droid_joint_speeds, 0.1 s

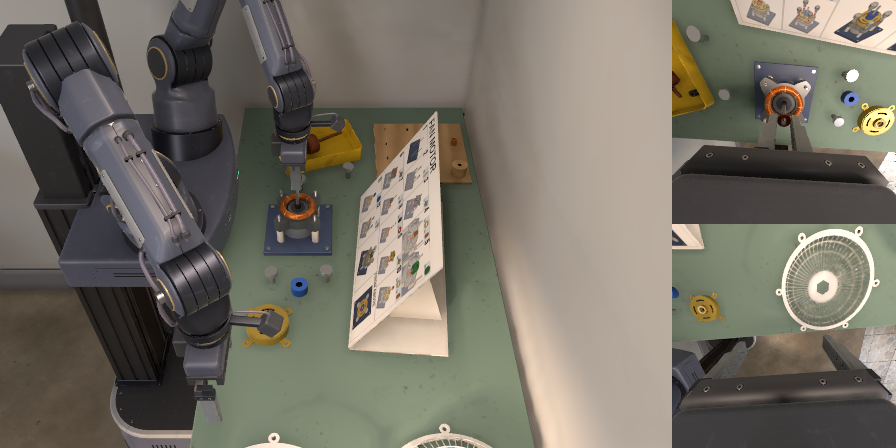R joints 21 1 -37 101 -11 62 -53, 231 -542 256, 0 0 -100, 0 -100 0, 110. L joints -41 37 1 116 -23 43 61, 316 -20 158, 0 0 -100, -1 -100 0, 19. Torso joints 580. Base. Camera 402 -1026 1086, 0 69 -73, 100 0 0

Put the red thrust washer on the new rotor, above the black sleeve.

[0.00, 0.00, 0.00, 0.00, 0.00, 0.00, 0.00, 0.00, 0.01, 0.13, -0.06, 0.06, -0.06, -0.19, 0.04, 1.00, 0.000, 0.000, 0.000, 0.00]
